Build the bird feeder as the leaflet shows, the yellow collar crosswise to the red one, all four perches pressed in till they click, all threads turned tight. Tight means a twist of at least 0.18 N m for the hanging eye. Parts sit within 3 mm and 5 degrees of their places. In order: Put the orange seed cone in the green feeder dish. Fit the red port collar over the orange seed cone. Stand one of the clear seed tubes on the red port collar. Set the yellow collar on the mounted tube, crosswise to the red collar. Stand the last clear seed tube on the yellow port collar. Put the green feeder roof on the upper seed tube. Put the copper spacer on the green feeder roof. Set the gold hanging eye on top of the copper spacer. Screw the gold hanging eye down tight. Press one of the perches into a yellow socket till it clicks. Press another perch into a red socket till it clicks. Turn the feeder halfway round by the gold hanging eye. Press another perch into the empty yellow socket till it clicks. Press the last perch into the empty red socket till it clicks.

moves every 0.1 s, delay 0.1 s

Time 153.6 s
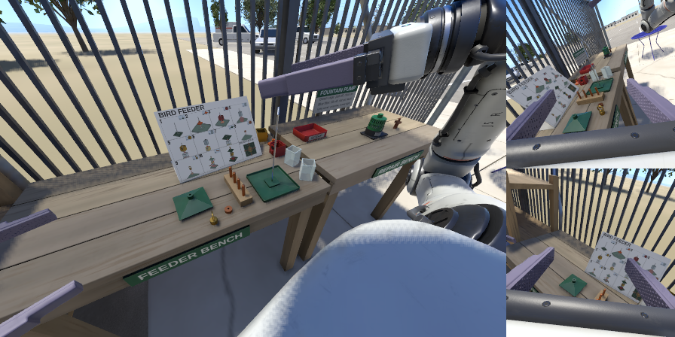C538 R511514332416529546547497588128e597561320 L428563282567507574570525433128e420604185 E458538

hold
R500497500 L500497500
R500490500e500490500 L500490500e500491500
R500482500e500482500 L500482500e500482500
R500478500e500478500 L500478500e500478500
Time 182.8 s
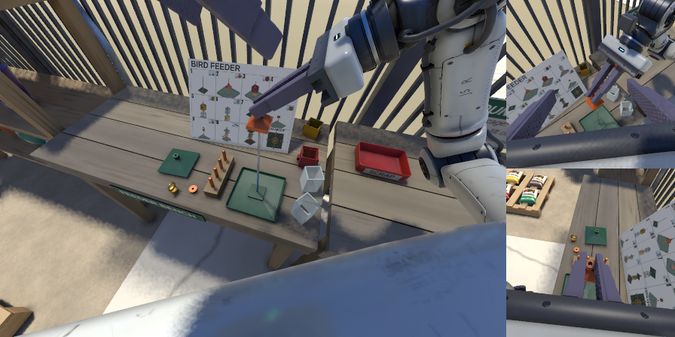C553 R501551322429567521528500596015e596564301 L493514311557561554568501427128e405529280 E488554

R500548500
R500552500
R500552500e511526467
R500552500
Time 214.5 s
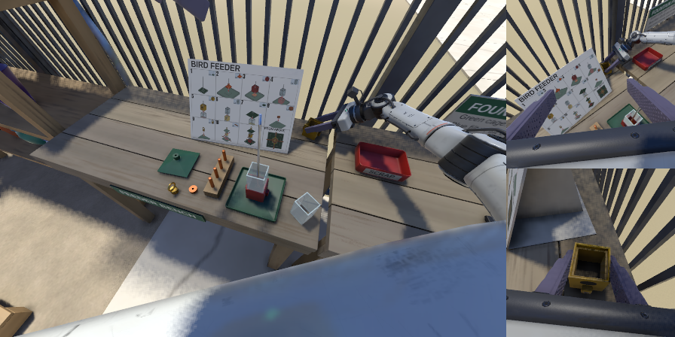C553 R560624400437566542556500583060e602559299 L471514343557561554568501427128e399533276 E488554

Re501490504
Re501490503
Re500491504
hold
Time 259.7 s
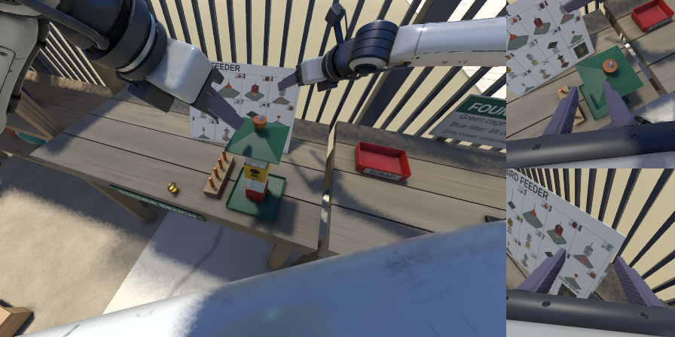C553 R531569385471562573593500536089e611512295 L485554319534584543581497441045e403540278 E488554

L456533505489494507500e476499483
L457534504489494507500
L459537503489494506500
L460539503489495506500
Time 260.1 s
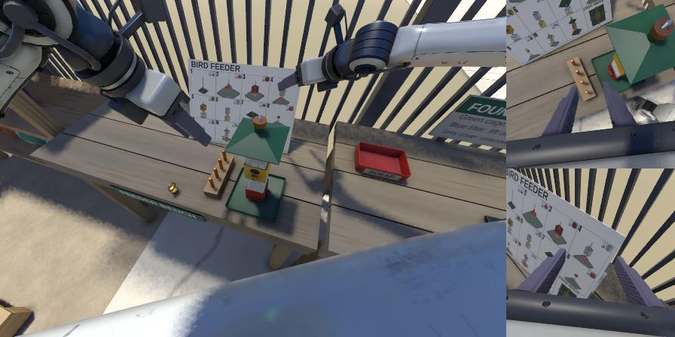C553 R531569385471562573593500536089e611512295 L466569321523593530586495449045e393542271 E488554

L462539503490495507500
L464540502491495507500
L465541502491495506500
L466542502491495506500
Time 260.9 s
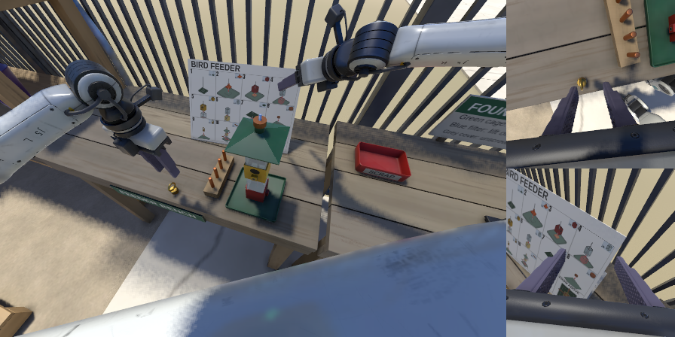C553 R531569385472562573593500536089e611512295 L436605322504600504593498464045e387552262 E488554

L486520501497498503500
L492512501498499502500
L496505500
L499502500
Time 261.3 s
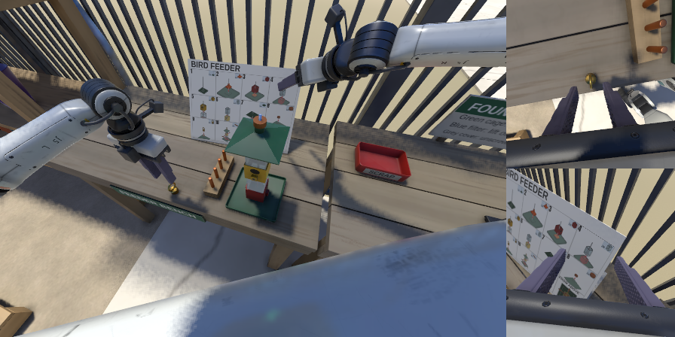C553 R531569385472562573593500536089e611512295 L431612323500600500594500466045e388554262 E488554

hold
hold
L501502500
L501506500500501500500
L501511500500502500500
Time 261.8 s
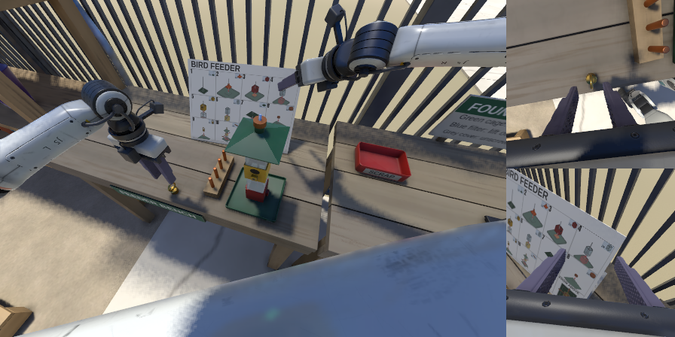C553 R531569385472562573593500536089e611512295 L431613323500600500594500466045e388554262 E488554

L500516500500502500500
L500520499500502500500
L501522499501503500500
L501520500
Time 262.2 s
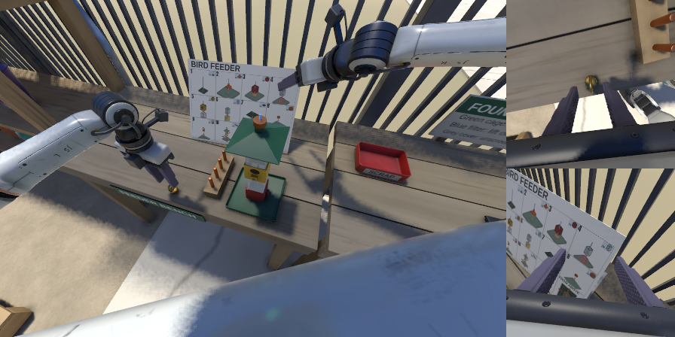C553 R531569385472562573593500536089e611512295 L431620322500600500593500463045e389557261 E488554

L500516500
L500510500
L500507500
hold
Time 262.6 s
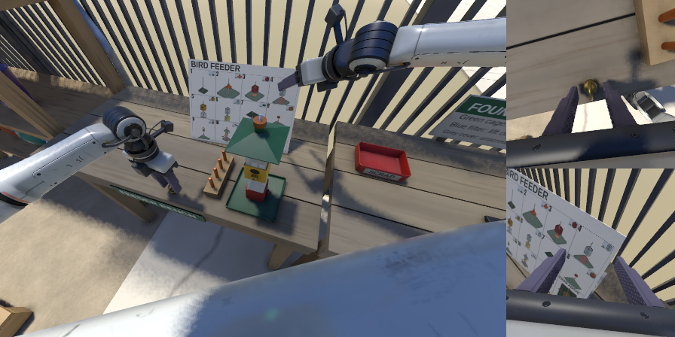C553 R531569385472562573593500536089e611512295 L431627322500600500592500462045e389560260 E488554

hold
L500500500500500500460
L500500500500500500460
L500500500500500500460
hold
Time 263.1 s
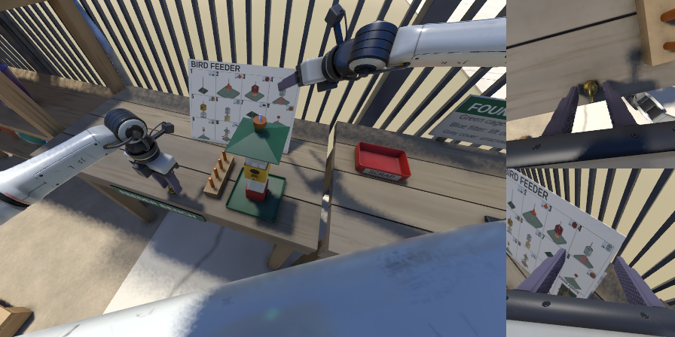C553 R531569385472562573593500536089e611512295 L431628322500600500592500462045e389560260 E488554

L500500500500500500472
hold
hold
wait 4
Le498495502
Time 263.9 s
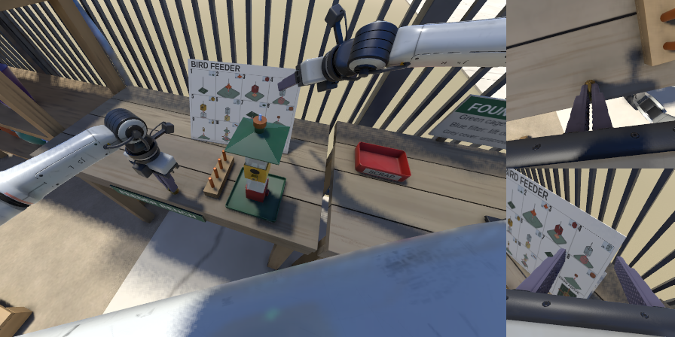C553 R531569385472562573593500536089e611512295 L431628322500600500592500462006e389560260 E488554

Le496486504
Le495480505
Le496477506
Le497477506
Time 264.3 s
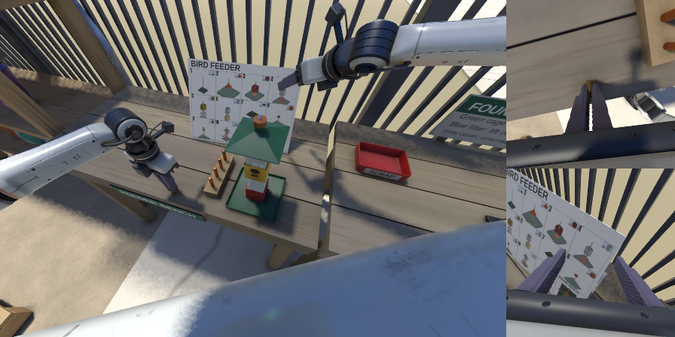C553 R531569385472562573593500536089e611512295 L431627322500600500592501462006e388554261 E488554

Le498479505
Le499479505
Le500485504
hold
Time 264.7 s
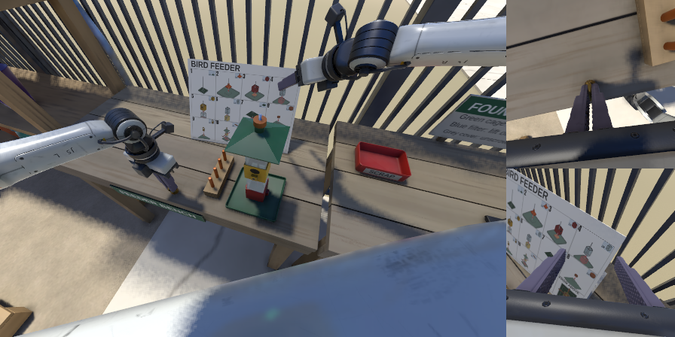C553 R531569385472562573593500536089e611512295 L431627322500600500592500462006e387545264 E488554

hold
L500499500
L500496500
L501491500
L502484500499500499500
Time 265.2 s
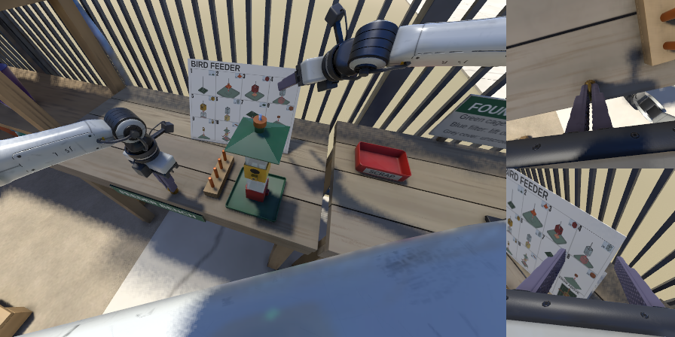C553 R531569385472562573593500536089e611512295 L431627322500600500592500462006e387543264 E488554

L504476499499501498500
L509467497499502498500
L515460494498502497500
L521456493498502496500
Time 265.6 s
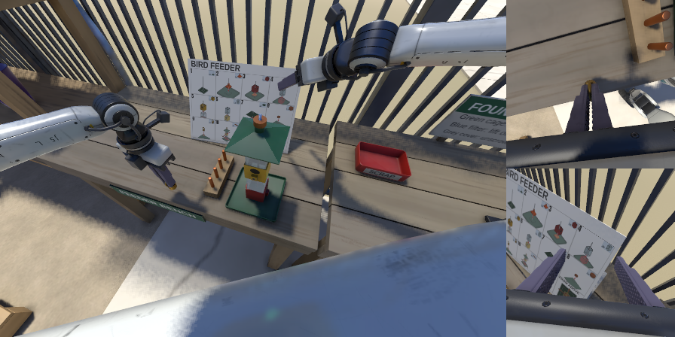C553 R531569385472562573593500536089e611512295 L433617322502600499592498460006e386539264 E488554

L525454492498503495500e504480506
L528453491497503495500e506480508
L530453491497503495500e509482509
L531454493498502496500e512482511
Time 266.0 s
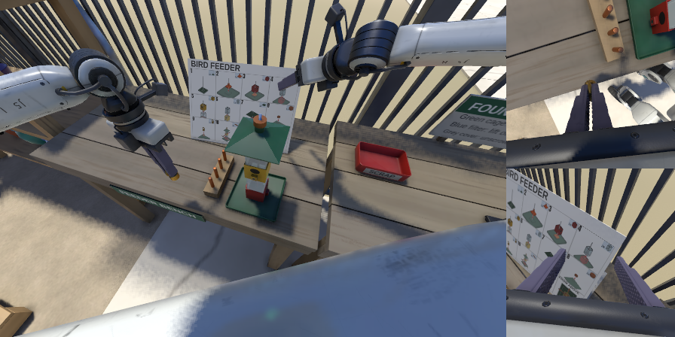C553 R531569385472562573593500536089e611512295 L444597318509600496590490457006e387532266 E488554

L532455494498501496500e515479512
L533455495498501497500e518479513
L534456495499500498500
L536458496499499499500
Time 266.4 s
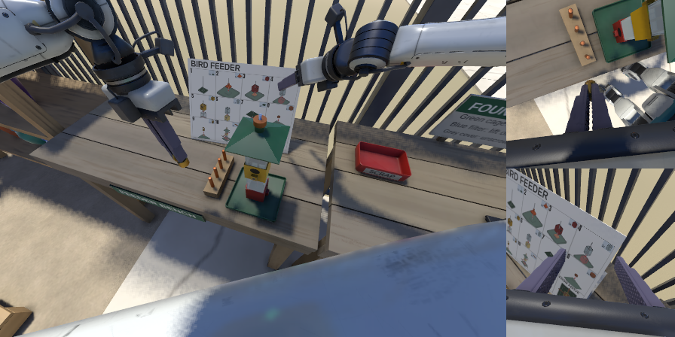C553 R531569385472562573593500536089e611512295 L456579316514599493588485455006e393522271 E488554

L537460497499498500500
L539462498500497501500
L540463498501496502500
L542465498502495504500
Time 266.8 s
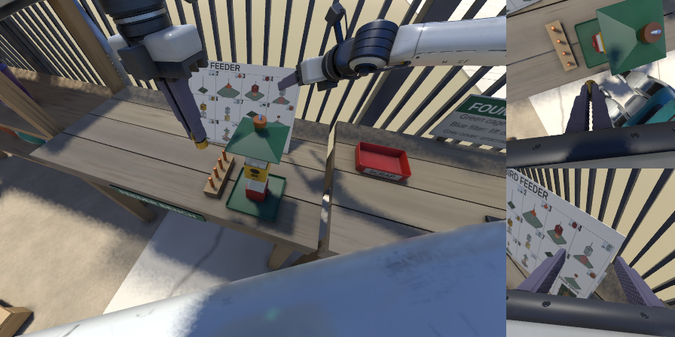C553 R531569385472562573593500536089e611512295 L472561315514599492589484457006e406512277 E488554

L542469499503494506500
L540476501503494506500e546467500
L535483503503494506500e543470496
L527489504503495505500
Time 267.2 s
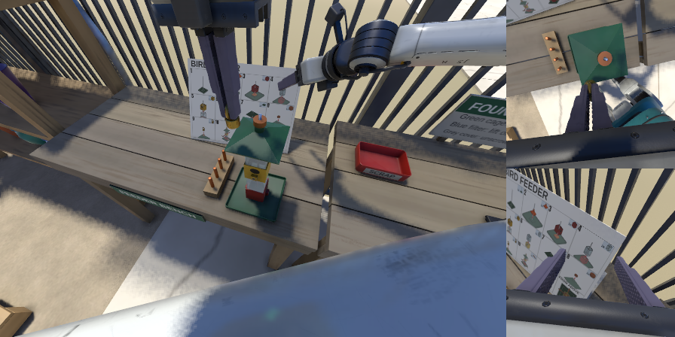C553 R531569385472562573593500536089e611512295 L490546314507600496593492464006e426499280 E488554

L519495505502496503500
L510500505501498501500
L504503504501499500500
hold
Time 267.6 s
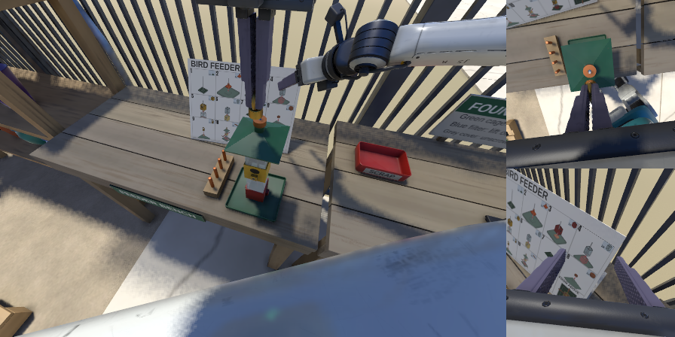C553 R531569385472562573593500536089e611512295 L501542316501600499596499471006e438494280 E488554

L500501501
hold
hold
L501500502
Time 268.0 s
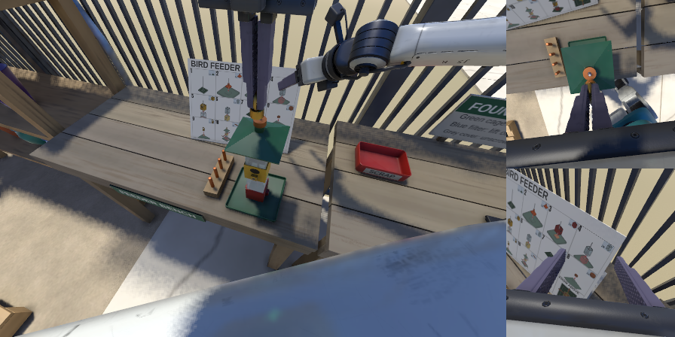C553 R531569385472562573593500536089e611512295 L501543317501600500596499471006e438495280 E488554

L502500504
L503502507500500501500
L503503510501500501500
L503502509
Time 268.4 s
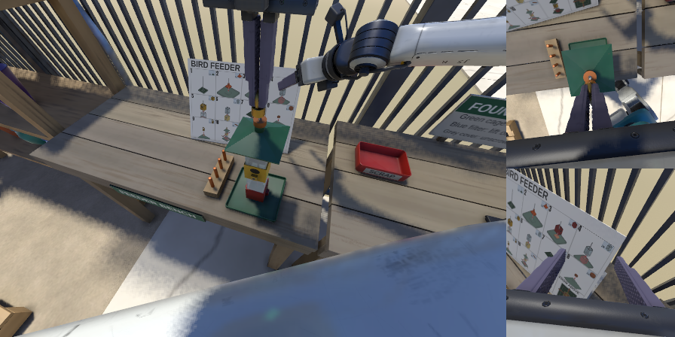C553 R531569385472562573593500536089e611512295 L502544319500600500596500471006e440495281 E488554

L502501506
L501501503
L501500501
hold
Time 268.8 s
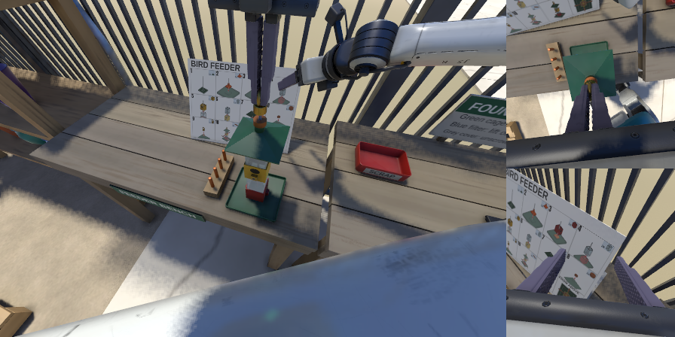C553 R531569385472562573593500536089e611512295 L503544322500600501596500471006e442496281 E488554

hold
L500500500
L500502500
L500505500
L500506500
L500506500
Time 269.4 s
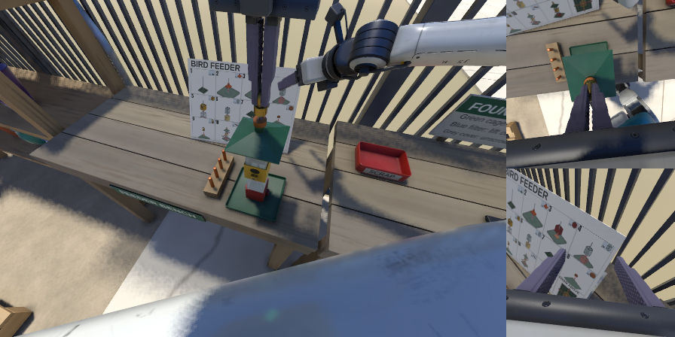C553 R531569385472562573593500536089e611512295 L503545322500600501596500471006e442496281 E488554

L500505500
L500505500
L500503500
hold
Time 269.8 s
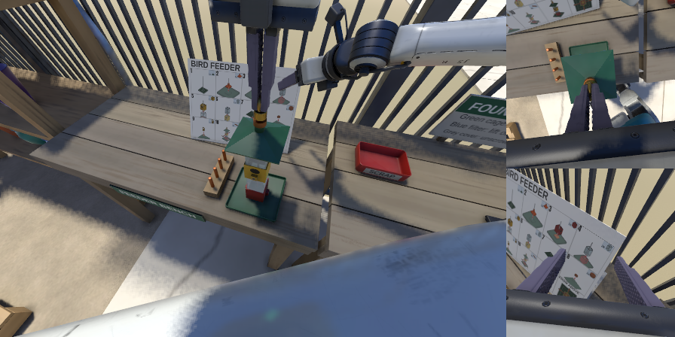C553 R531569385472562573593500536089e611512295 L503548322500600501596500471006e441497282 E488554

hold
L500501500500522500500
L500502500500544500500
L500502500500552500500
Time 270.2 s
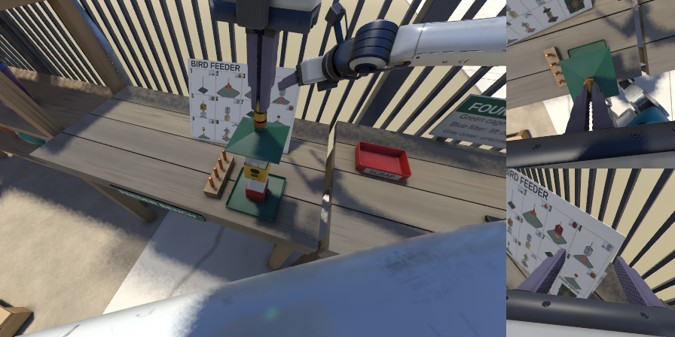C553 R531569385472562573593500536089e611512295 L503548322500600501587500451006e441498282 E488554

L500502500500552500500
L500502500500552501500e501499500
L500502500500553501500
L500502500500553500500
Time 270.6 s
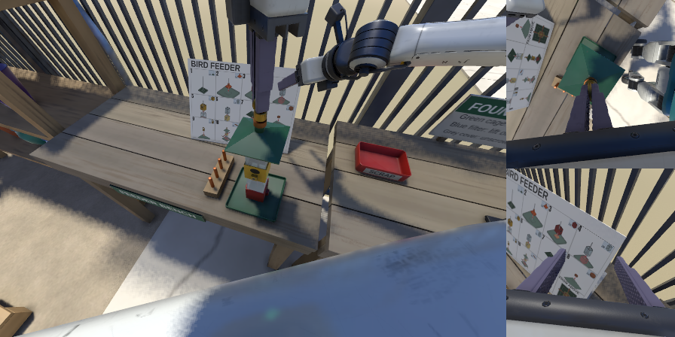C553 R531569385472562573593500536089e611512295 L503548322500600500537500407006e441500283 E488554

L500502500500553501500e501499499
L500502500500553501500e501495497
L500502500500552501500
L500502500500552501500
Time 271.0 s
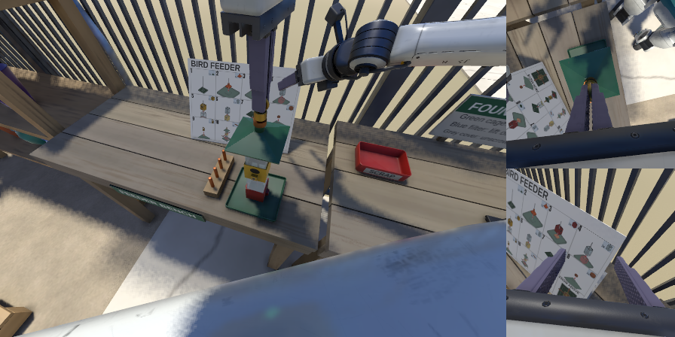C553 R531569385472562573593500536089e611512295 L503548322501600500460500409006e441499283 E488554

L500502500501553501500e500499500
L500502500501553500500
L500502500501552500500e500500501
L500502500501552501500
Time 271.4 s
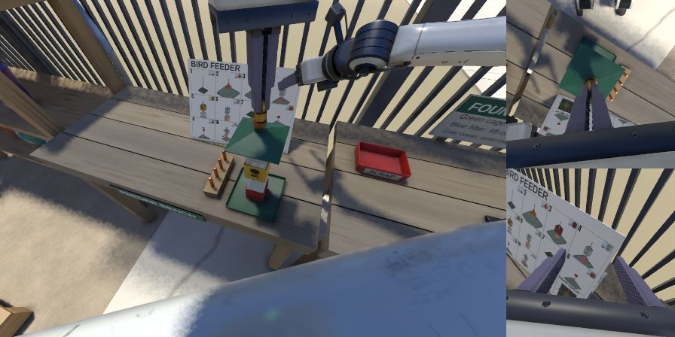C553 R531569385471562573593500536089e611512295 L503548322501600500404501473006e441500283 E488554

L500502499501549500538e499497499
L500502499501531500500
L500502500501512500500
hold
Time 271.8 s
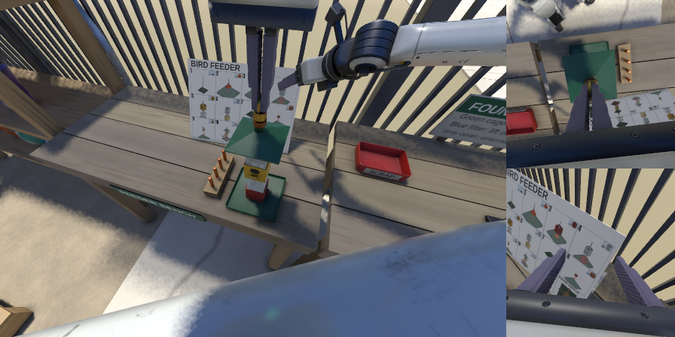C553 R531569385471562573593500536089e611512295 L503548322500600500404500529006e441499283 E488554

L500501500
hold
L500499500500496500500
L500500500500478500500
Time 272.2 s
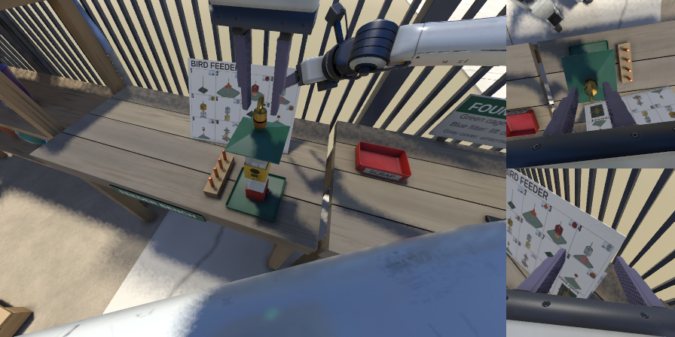C553 R531569385472562573593500536089e611512295 L503548322500600500404500529044e441499283 E488554

L500500500500459500500
L500500500500450500500
L500500500500448500500e501490495
L500500500500448500500
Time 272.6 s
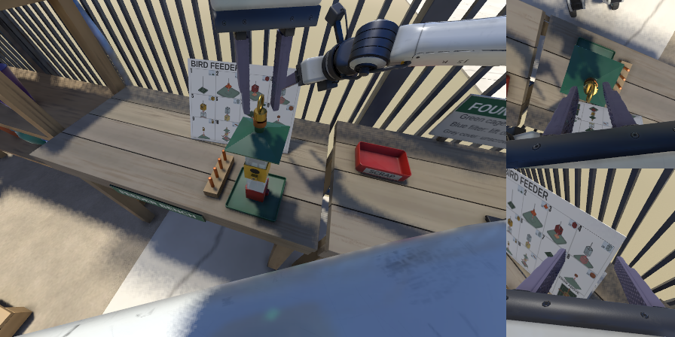C553 R531569385472562573593500536089e611512295 L503548322500600500402500479044e441498282 E488554

L500499500500448499500
L500500500500448499500
L500500500500448500500
L500500500500448500500
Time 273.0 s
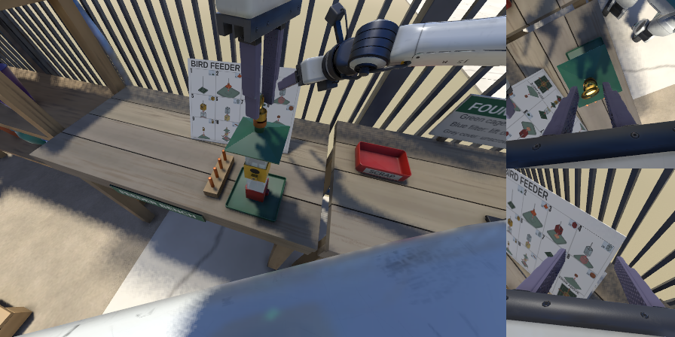C553 R531569385472562573593500536089e611512295 L503548322500600500446500416044e441494280 E488554

L500500500500448499500
L500500500500448499500e502489494
L500500501500448500500
L500500500500448500500
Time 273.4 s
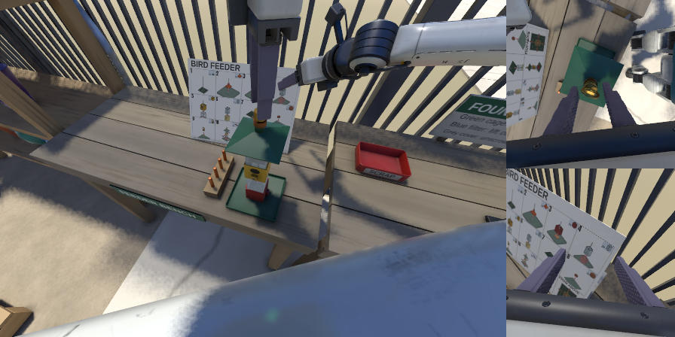C553 R531569385472562573593500536089e611512295 L503548322500600500531500405044e442490278 E488554

L500500500500448500460
L500500500500448500460
L500500500500452500460
L500500500500470500500
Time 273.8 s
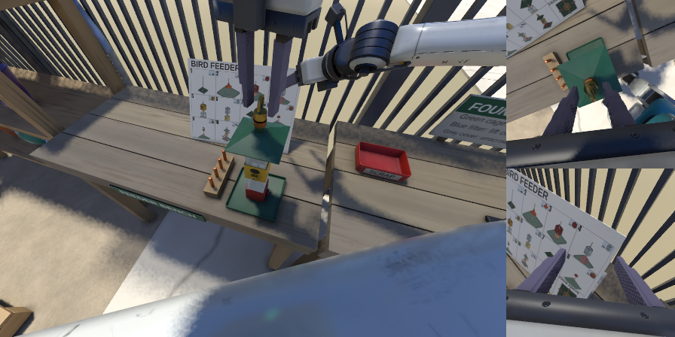C553 R531569385472562573593500536089e611512295 L503548322500600500589500455035e444487275 E488554

L500500500500493500475
L500500500500521500500e498501500
L500500500500542500500
L500500500500550500500
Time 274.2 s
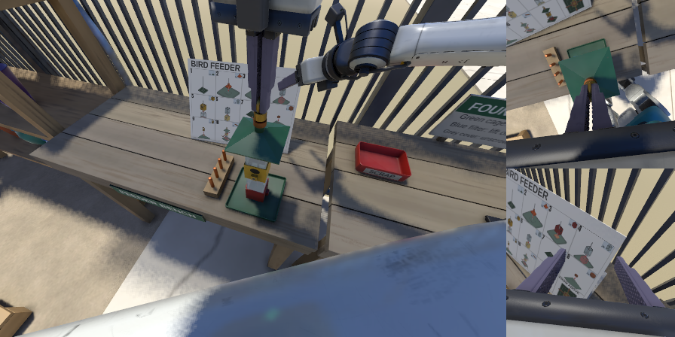C553 R531569385472562573593500536089e611512295 L503548322500600500587500450006e444486275 E488554

L500500500500552500500
L500500500500552500500
L500500500500552500500
L500500500500552500500
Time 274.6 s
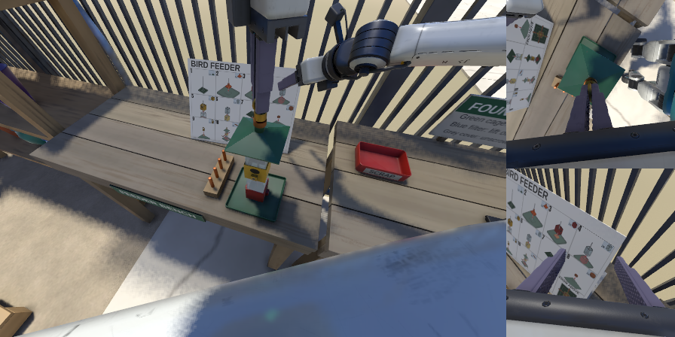C553 R531569385472562573593500536089e611512295 L503548322500600500527500404006e443490278 E488554

L500500500500552500500e498506504
L500500500500552500500
L500500500500552500500
L500500500500552500500
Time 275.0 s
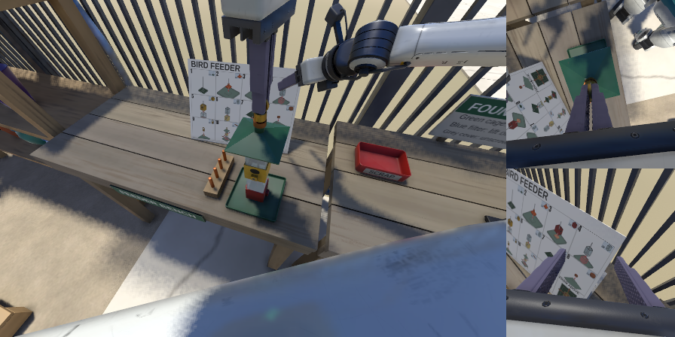C553 R531569385472562573593500536089e611512295 L503548322500600500451500413006e442493280 E488554

L500500500500552500500
L500500500500552500500
L500500500500552500500
L500500500500552500500
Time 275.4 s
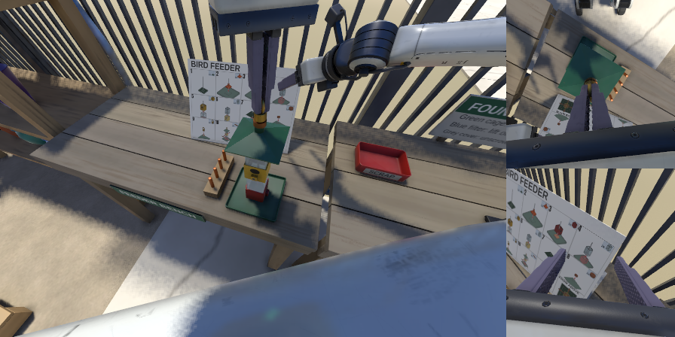C553 R531569385472562573593500536089e611512295 L503548322500600500404500474006e441497282 E488554

L500500500501548500500e500503501
L500500500501530500500
L500500500500511500500
hold
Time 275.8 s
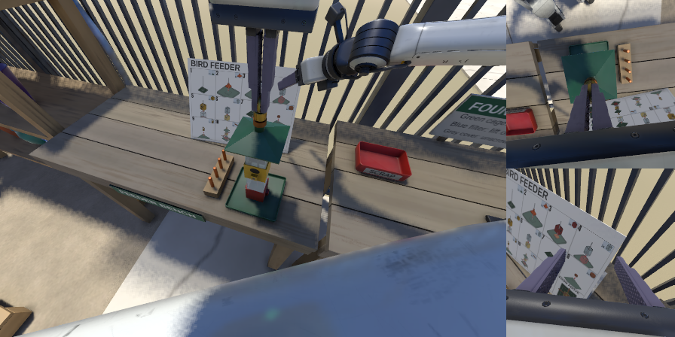C553 R531569385471562573593500536089e611512295 L503548322500600500404500529006e441499283 E488554

hold
L500500500500500500538
hold
hold
hold
